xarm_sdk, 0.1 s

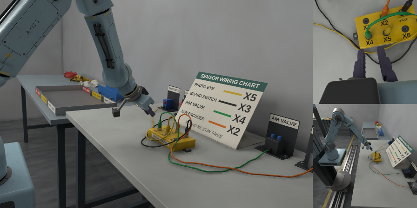R 598 45 111, 68 -1 -73, -1 -100 1, 22. Base. Camera 110 -685 351, 57 79 -23, 82 -57 7
arm.set_servo_cartesian([597.6, 44.8, 111.2, 179.4, -42.7, -0.2])
arm.set_gripper_position(264)
base.move(0.0, 0.0, 0.0)

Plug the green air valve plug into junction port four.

arm.set_servo_cartesian([558.8, 45.2, 140.2, 179.4, -42.7, -0.1])
arm.set_gripper_position(736)
base.move(0.0, 0.2, 0.0)
